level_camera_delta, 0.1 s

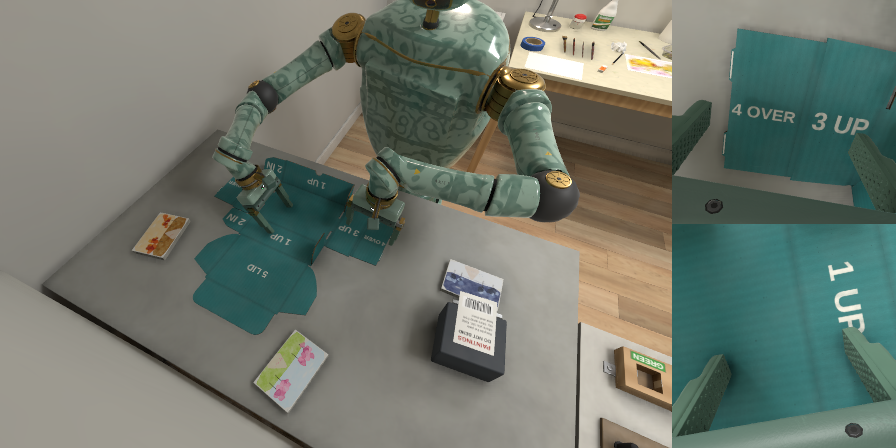R -156 689 542, 42 89 -20, -42 0 -91, 90. L 90 656 473, -8 100 1, -87 -7 48, 110. Base. Camera 707, 0 80 60, 100 0 0

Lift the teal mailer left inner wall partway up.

R504511500501498499501 L503535501502501499500 B500500500
